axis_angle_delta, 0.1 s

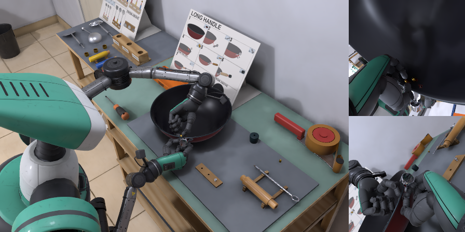R 499 126 85, 53 85 -3, 85 -53 -3, 0, tips 17 36 106, 19 55 109, 7 44 67, -10 41 60, -21 40 55. L 495 130 91, -51 -77 -37, 47 -62 64, 3, tips 17 -34 106, 18 -60 108, 7 -44 69, -10 -40 60, -22 -41 53. Base. Camera 298 -659 952, 17 71 -68, 95 -30 -8

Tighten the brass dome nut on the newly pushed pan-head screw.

right position: 0.0 0.0 0.0; thumb: 0.0 0.4 -0.2; index: 0.1 -0.3 -0.2; middle: 0.0 0.0 0.0; ring: 0.0 0.0 0.0; little: 0.0 0.0 -0.1
left position: 0.0 0.0 0.0; rotation: -0.54 -0.08 -0.84 0.1; thumb: 0.0 -0.1 0.0; index: 0.0 0.1 0.0; middle: -0.1 0.0 0.3; ring: 0.0 0.0 0.4; little: 0.1 0.0 0.4
base: 0.0 0.0 0.0
